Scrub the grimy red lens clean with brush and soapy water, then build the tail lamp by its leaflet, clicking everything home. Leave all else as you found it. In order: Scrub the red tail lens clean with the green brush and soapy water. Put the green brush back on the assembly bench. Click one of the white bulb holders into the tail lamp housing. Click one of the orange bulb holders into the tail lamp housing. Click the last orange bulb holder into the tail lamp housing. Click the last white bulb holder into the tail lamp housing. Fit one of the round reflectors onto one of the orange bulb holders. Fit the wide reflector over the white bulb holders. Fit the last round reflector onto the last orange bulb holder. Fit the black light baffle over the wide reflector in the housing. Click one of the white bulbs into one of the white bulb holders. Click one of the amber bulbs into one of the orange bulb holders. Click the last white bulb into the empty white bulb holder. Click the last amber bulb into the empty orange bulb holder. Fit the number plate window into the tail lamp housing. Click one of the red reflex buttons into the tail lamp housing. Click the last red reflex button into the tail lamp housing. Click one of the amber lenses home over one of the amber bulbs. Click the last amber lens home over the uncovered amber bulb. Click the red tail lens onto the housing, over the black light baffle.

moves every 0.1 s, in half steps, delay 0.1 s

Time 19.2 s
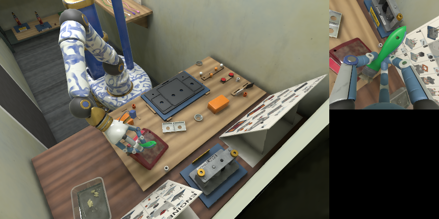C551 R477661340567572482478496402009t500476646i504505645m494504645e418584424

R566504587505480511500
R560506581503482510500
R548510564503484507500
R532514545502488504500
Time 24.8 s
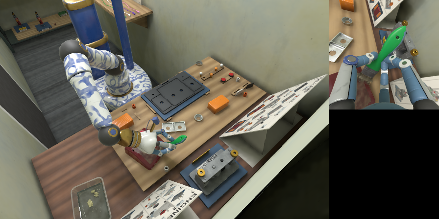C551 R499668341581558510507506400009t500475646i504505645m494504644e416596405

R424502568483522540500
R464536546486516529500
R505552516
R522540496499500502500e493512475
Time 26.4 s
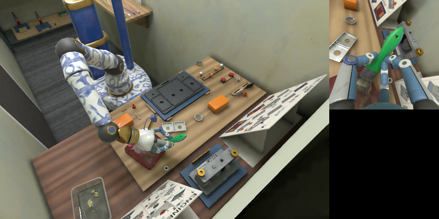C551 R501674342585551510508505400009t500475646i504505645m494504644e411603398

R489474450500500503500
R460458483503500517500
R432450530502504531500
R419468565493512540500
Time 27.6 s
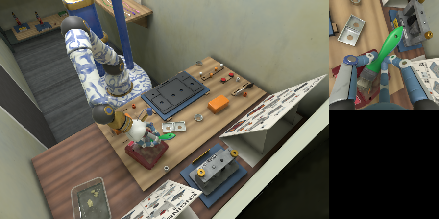C551 R488673346569572503501504400009t500475646i504505645m494504644e417592409

R527494483507492480500
R529496484501496478500
R527500483498500479500
R523506482495500479500
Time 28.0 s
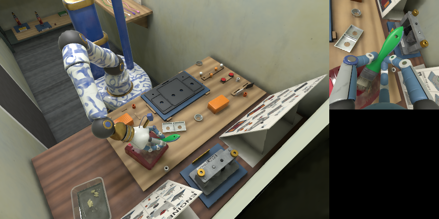C551 R494672343578562511508508401009t500475646i504505645m494504644e414598402

R520508482497500480500
R513510482497500483500
R510510480498502486500
R501494461497502493500
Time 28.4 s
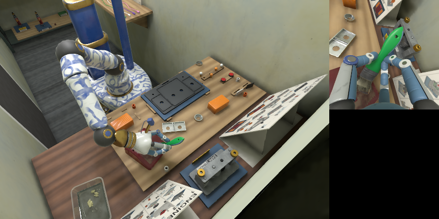C551 R498673339585552510508505401009t500475646i504505645m494504644e411604396

R494478446500500500500
R494480461
hold
hold
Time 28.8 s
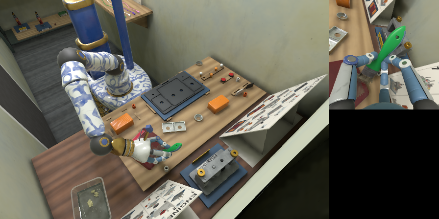C551 R498671331585551510508506401009t500475646i504505645m494504644e413607393

hold
R465476521501500513500
R430456546502502528500
R415470567496512539500
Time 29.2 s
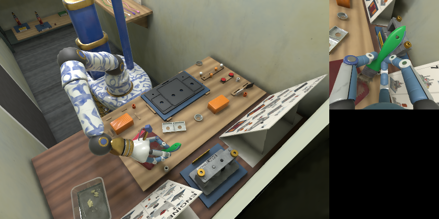C551 R493668333582556510508506400009t500475646i504505645m494504644e413600400

R424506568490518542500
R463536547490512527500
R506552519496504512500e504496505
R520540500500500503500
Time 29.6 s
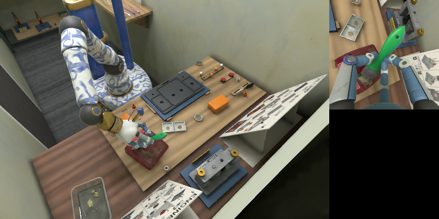C551 R482672344568573499497501400009t500475646i504505645m494504644e416590414

R516512495502498497500
R517496487510490490500
R520496480518484486500
R524496480512488484500
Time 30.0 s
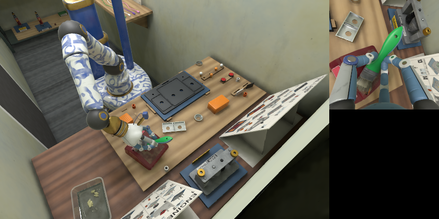C551 R486673342571570508504508400009t500475646i504505645m494504644e414595406

R529494484501494481500
R529496484498500479500
R526500482498500479500
R523506482497500480500
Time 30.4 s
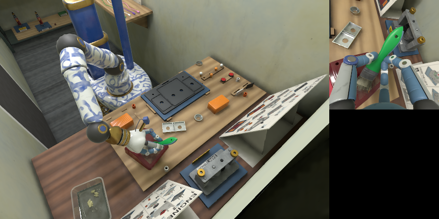C551 R491672339579561511507508401009t500475646i504505645m494504644e412601399

R520510480497500480500
R514514481497502483500
R511512478498502486500
R503494462497500493500
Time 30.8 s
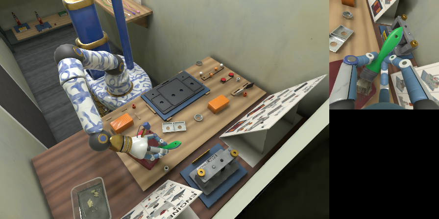C551 R496674334586550509508506400009t500476646i504505645m494504644e410607394

R486474451499500502500
R459456485503500517500
R435448532502502531500
R422468567496510539500
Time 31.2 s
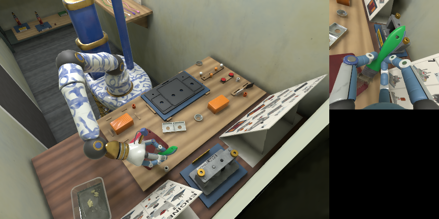C551 R488667331580559510507507400009t500475646i504505645m494504644e412602398

R426504575491514540500
R464536553492510529500
R506552522
R522538501502500501500
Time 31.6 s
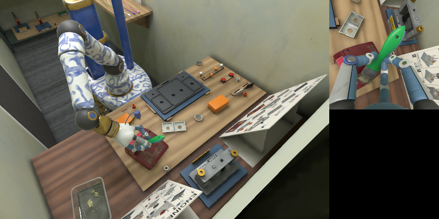C551 R479671342568573501499502400009t500475646i504505645m494504644e415591411

R517512493502498497500
R517498487507492490500
R520496482515486486500
R523494482510490483500
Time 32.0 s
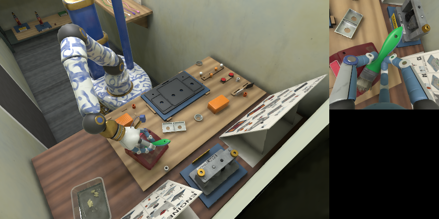C551 R484673339571569509504508400009t500475646i504505645m494504644e414596404

R526494484501496481500
R528496486497500480500
R528502481498500479500
R524508478496500478500
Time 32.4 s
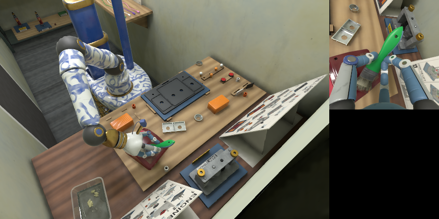C551 R490672336580559511507508401009t500475646i504505645m494504644e412602398

R519512477497500480500
R514514481496502485500
R512512479497500488500
R501494461
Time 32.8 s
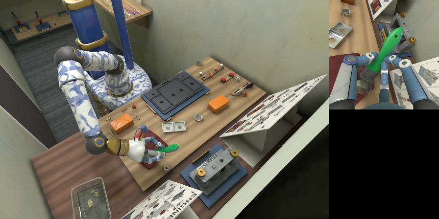C551 R494675331586550510508505400009t500476646i504505645m494504644e410608393

R493476445
R492456460500502500500
R496448485
R500462500
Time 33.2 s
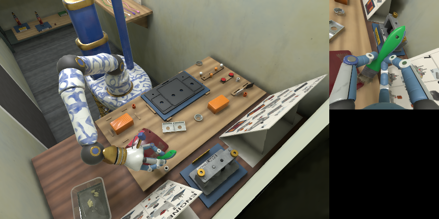C551 R493668324586550510508505400009t500475646i504505645m494504644e412610391

R502486501500500500500
hold
hold
R497504508508492506500
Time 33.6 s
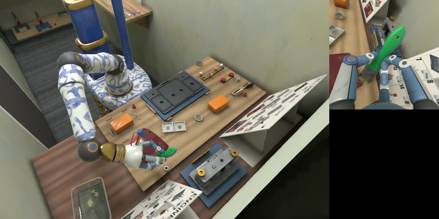C551 R493665324586550509508505400009t500475646i504505645m494504644e412610391

R495508516516482512500
R494512525523474519500
R492516529526472522500
R494522523522476518500
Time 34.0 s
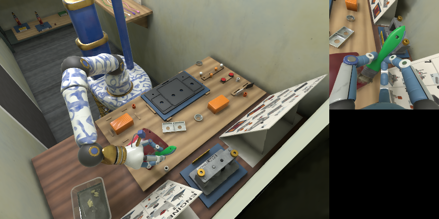C551 R491668329577557530522521405009t500475646i504505645m494504644e419615386

R500528517515484511500
R513536529508492506500
R522540541
R523530529
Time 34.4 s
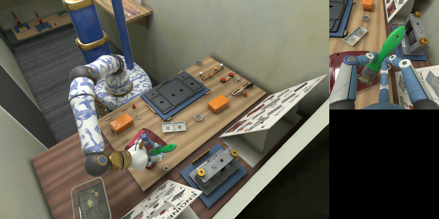C551 R493675335571558540528529408009t500476646i504505645m494504644e422618384

R516518505t500535479
R519516487
R524518480t500535478
R524518480
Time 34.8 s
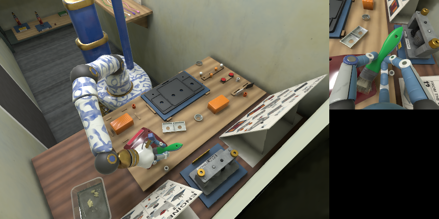C551 R496678335571558540528529409009t500475646i504505645m494504644e424621382

R522516484
R515512486
R508504486
R493482468
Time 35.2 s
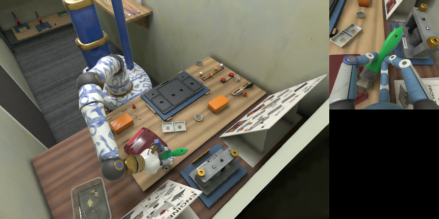C551 R501681331570559540528530409009t500476645i504505645m494504644e428626379

R483460455
R482456487
R482462532
R479470554
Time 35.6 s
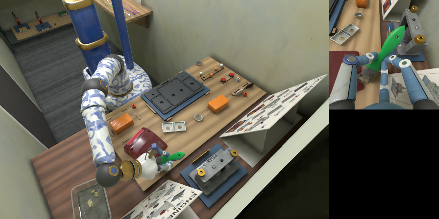C551 R497673329571558540528529408009t500476645i504505645m494504644e427624380

R477484555e455436539
R497510552
R518532547
R524532525
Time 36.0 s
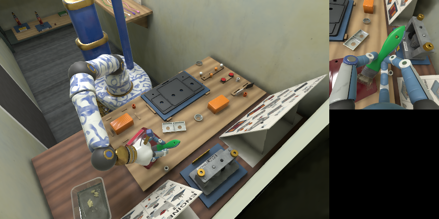C551 R496675340571558540527529408009t500476645i504505645m494504644e421614386

R518518503
R519514487
R526518482
R525518483
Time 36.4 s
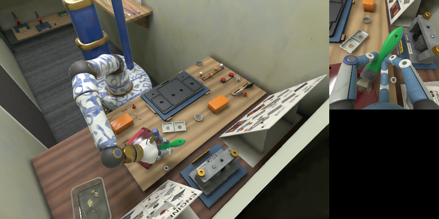C551 R500678339571558540528529409009t500476645i504505645m494504644e424618384

R519516484
R515510486
R508504486
R494480471
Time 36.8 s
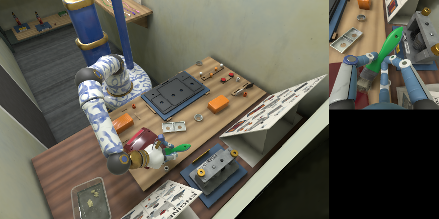C551 R504681336570559540528530409009t500476645i504505645m494504644e427622381

R483462455
R486468465
hold
hold
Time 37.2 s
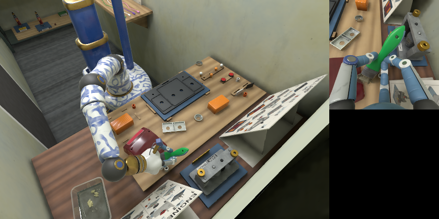C551 R502675329571558540528529408009t500476645i504505645m494504644e429626379

R500500500
R498496503
R484480523498502499500
R467466545500504497500
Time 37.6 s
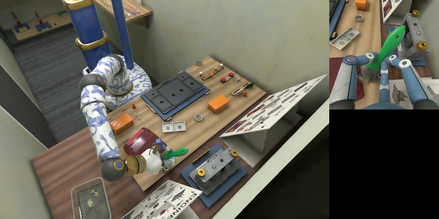C551 R501674331571558539527529408009t500476645i504505645m494504644e427623381

R458468561
R464486560
R498516548
R531542532
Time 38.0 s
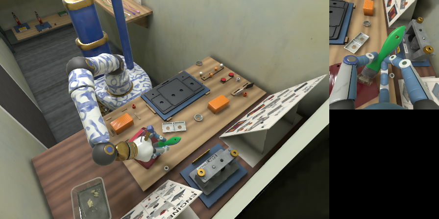C551 R495671342573557538526528408009t500476645i504505645m494505644e419610389

R541542512t500535479
R528526496
R522518486
R522518484
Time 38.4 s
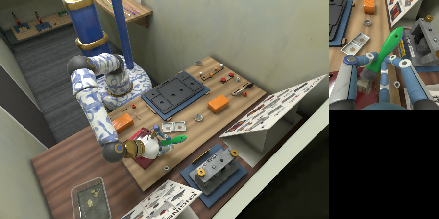C551 R502678343572558539526529408009t500476645i504505645m494504644e422613387

R520516482
R516512485
R514508488
R508504486
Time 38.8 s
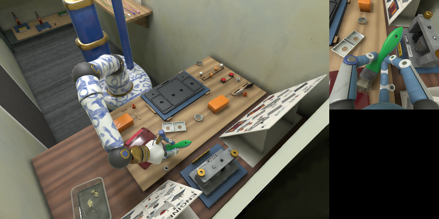C551 R506681340572558539526529408009t500476645i504505645m494504644e426618384

R500484466
R491462454
R480452493
R468450544
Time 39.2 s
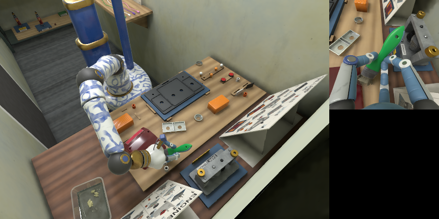C551 R504675334572558539526529408009t500476645i504505645m494504644e427620383

R461462568
R466484564
R498518548
R532542531
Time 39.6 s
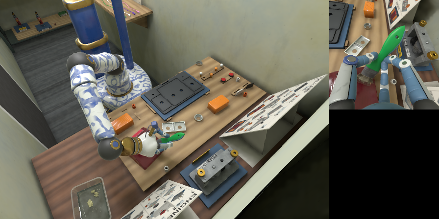C551 R498671346573558538526528408009t500476645i504505645m494504644e420607391

R540542509
R528528496
R522520486
R523518485
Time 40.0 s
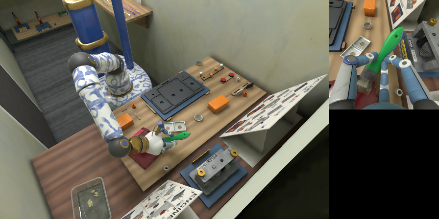C551 R505678347572558539526529408009t500476645i504505645m494504644e424611388

R521516485
R516514485
R512510487
R508504486
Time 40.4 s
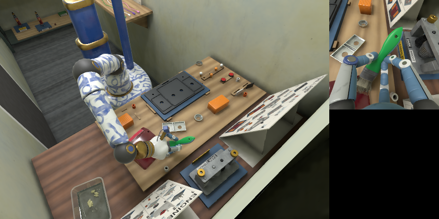C551 R509682344572558539526529408009t500476645i504505645m494504644e427615385

R501482468
R492460457
R479452495
R468452544
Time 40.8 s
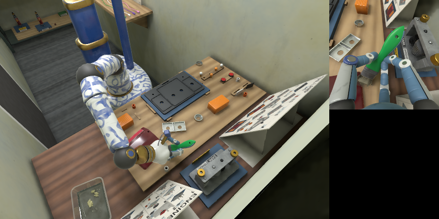C551 R508677338572558539526529408009t500476645i504505645m494504644e427616385

R462462566e455434552
R467484563e462448546
R499518546e485478521
R531544529
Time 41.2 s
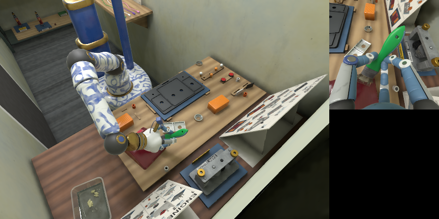C551 R502672351573558538526528408009t500476645i504505645m494504644e421605393

R539544508
R528530496
R524518488
R523518485
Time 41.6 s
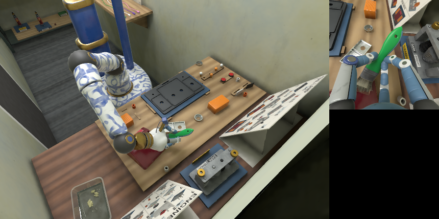C551 R508679352572558539526529408009t500476645i504505645m494504644e424610389

R520518482
R516516485
R512512487
R508504486
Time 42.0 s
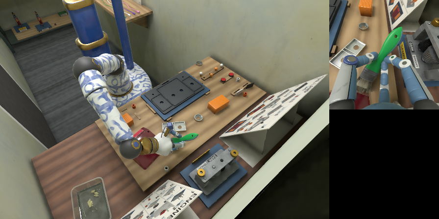C551 R513682348572558539526529408009t500476645i504505645m494504644e427614386

R501482468
R494460456
R493446465
R498444486
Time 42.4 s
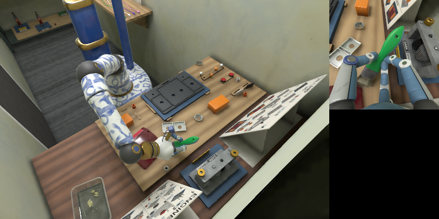C551 R512677342572558539526529408009t500476645i504505645m494504644e429616385

R501462498
hold
R500498500
hold
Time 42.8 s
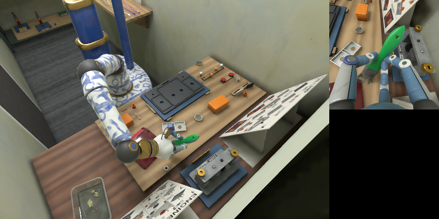C551 R513671341572558539526529408009t500476645i504505645m494504644e429615386

R496496502
R483480503498498503500
R465462504495492506500
R435460508493486513500
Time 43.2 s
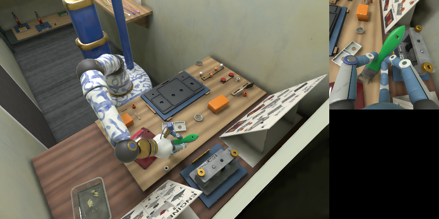C551 R510668341571559539527528408009t500476645i504505645m494504644e429612387

R410470512490480517500
R396478514486478519500
R393486514486476519500
R391492515486476519500
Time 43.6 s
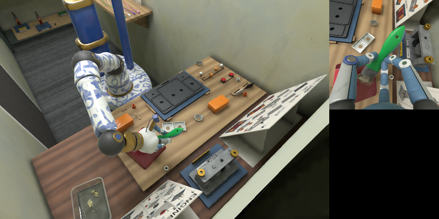C551 R488662344556571542538523410009t500476645i504505645m494504644e424606392

R391496515486474519500
R391496517484474518500
R392498516483476517500
R391498517483476517500
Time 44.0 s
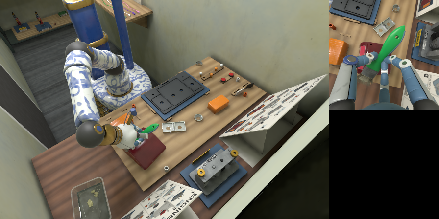C551 R465662347540582541550518416009t500476645i504505645m494504644e419600399

R392498516481476516500
R392498516481476516500
R391498517481476513500e476472544
R391500517481474513500e475472548
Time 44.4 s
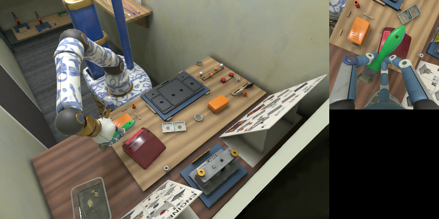C551 R445662349526590535561513422009t500476645i504505645m494504644e414593408

R391500517479474512500
R392506516479476512500
R392514516477478511500
R398530518479478509500
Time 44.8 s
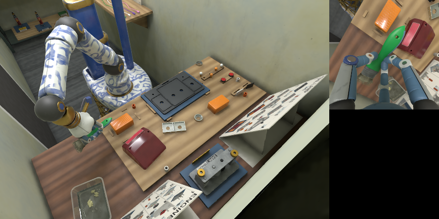C551 R419664353513596523574505433009t500476645i504505645m494504644e411588419

R407546516481478509500
R422566513484482505500
R436584510486486505500
R455594507490492503500
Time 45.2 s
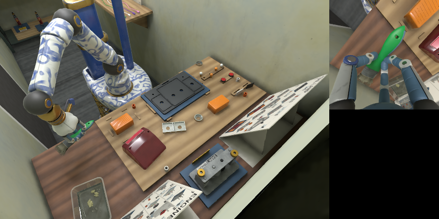C551 R401677355508599512583500444009t500476645i504505645m494504644e407586423

R472596504493494503500
R488582503
R496558502
R500530500
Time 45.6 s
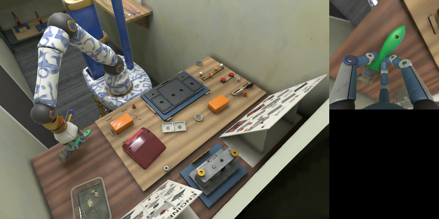C551 R397693356507599510584500446009t500476645i504505645m494504644e403590419

R501510498
hold
hold
R500512500t500533481i466477462m534479465e491506499
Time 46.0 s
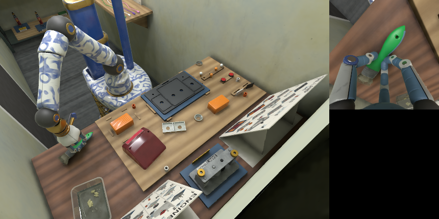C551 R397696356506599509584500446009t500476645i504505645m494504644e403590418

R502524501t500528486i470480471m529482473
R500520500t500525488i474482476m526484478
R500506500t500522490i476484479m523486481
Rt500521491i478485482m521487484
